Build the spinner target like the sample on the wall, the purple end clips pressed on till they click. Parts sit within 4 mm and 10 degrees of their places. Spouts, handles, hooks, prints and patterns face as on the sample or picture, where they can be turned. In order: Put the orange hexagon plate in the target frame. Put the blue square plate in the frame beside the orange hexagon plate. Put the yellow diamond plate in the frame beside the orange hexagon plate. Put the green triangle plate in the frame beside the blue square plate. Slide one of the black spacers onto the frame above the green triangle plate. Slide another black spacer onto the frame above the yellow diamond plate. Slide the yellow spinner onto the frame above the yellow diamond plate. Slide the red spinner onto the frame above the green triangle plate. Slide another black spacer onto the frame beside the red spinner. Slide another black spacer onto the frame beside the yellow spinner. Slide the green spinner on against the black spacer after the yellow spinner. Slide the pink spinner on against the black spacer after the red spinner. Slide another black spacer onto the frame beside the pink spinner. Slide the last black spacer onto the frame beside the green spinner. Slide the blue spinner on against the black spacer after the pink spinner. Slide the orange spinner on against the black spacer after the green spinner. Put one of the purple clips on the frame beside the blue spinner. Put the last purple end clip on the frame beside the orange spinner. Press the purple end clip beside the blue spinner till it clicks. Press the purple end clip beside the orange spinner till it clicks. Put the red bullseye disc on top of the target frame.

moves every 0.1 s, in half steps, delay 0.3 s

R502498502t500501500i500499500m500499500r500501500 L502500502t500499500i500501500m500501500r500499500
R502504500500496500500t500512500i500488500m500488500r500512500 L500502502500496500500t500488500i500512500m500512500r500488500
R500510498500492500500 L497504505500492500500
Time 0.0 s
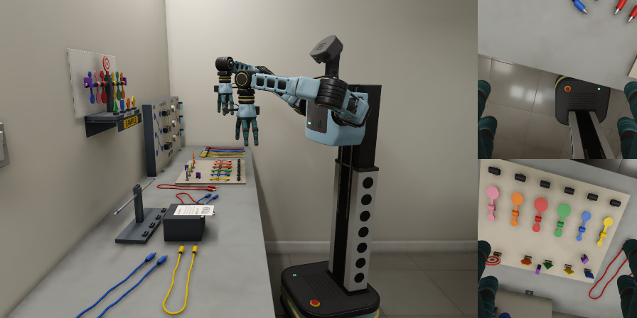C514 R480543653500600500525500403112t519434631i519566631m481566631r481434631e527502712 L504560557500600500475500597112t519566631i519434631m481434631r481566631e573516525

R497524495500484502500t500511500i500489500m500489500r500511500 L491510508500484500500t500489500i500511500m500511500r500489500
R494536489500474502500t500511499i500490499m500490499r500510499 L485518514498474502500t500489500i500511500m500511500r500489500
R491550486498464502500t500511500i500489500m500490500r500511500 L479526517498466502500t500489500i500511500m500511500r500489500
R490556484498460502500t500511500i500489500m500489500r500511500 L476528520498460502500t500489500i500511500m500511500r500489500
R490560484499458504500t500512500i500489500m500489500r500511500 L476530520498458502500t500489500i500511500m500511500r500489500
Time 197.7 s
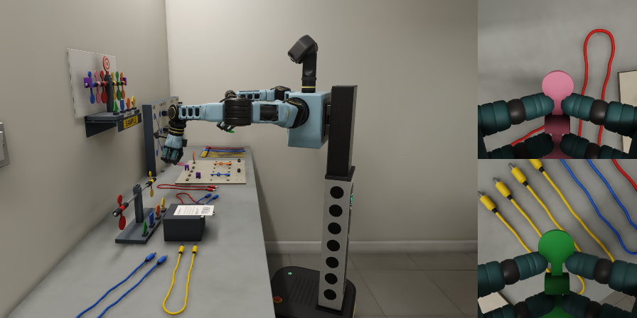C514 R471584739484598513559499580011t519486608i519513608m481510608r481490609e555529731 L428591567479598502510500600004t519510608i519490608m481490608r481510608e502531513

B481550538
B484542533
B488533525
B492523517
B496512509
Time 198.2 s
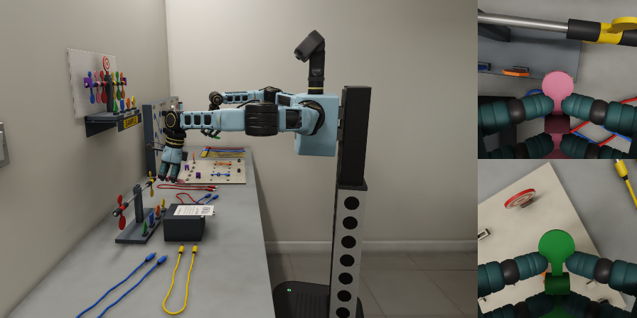C514 R454584687482598511546498589012t519486608i519514609m481510609r481490609e539529695 L439591510479598499494500600004t519510608i519490608m481490608r481510608e519531472

B499506505
B500510507
B501521514
B501532522
B500542529
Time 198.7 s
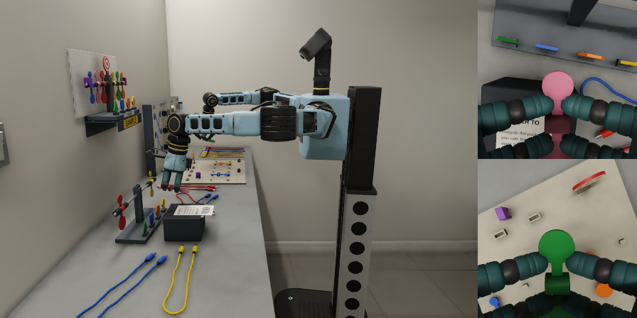C514 R451584672482598510542499591012t519486608i519514609m481510609r481490609e535529684 L444590495479598498490500599004t519510608i519490608m481490608r481510608e524531461

B499550535
B499555539
B500558541
B500560542
B499560542
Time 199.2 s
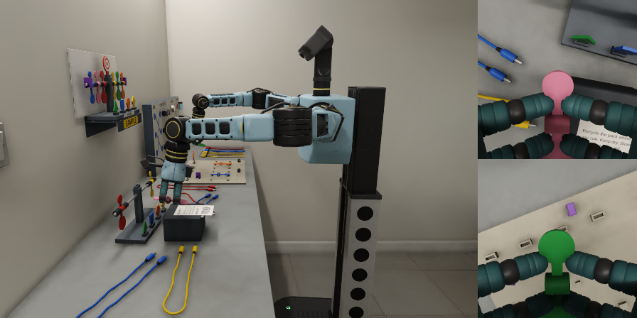C514 R438584636481598508532499595012t519486608i519514609m481510609r481490609e520529654 L450591459479598496479500598004t519510608i519490608m481490608r481510608e535531431

B499558540
B499554537
B500548533
B500539528
B500530521
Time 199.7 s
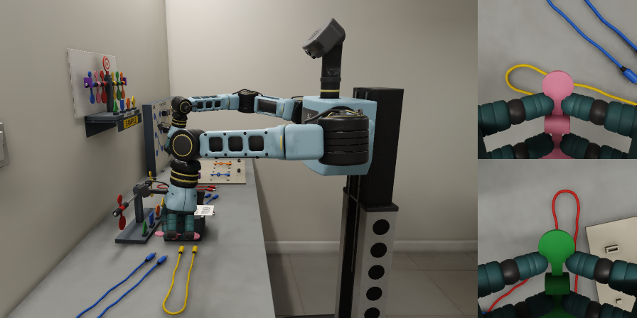C514 R427584580480598505517499598012t519486608i519514609m481510609r481490609e505529612 L465591407480598493465500594004t519510608i519490608m481490608r481510608e554531393

B500520514
B500509507
hold
hold
hold
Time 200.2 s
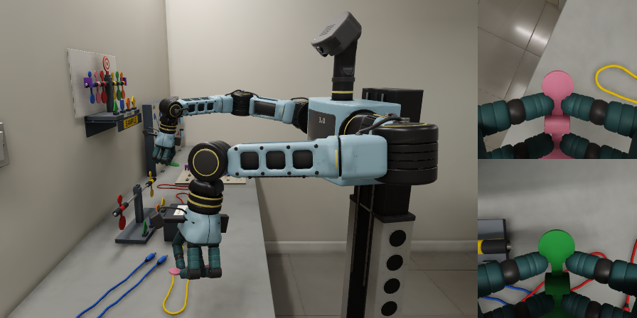C514 R425584549480598503509498600012t519486608i519514609m481510609r481490609e500529591 L477591380481598491457500590004t519510608i519490608m481490608r481510608e564531377

hold
hold
hold
hold
hold
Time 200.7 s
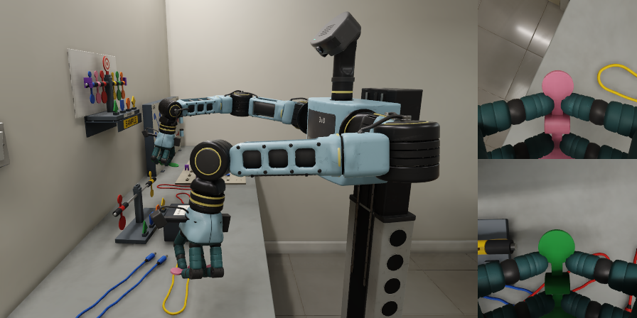C514 R425584550480598503509499600012t519486608i519514609m481510609r481490609e500529591 L477591381481598491457500590004t519510608i519490608m481490608r481510608e564531377

R498510502
R492522500
R485542495500498500500
R478556491
R478558482
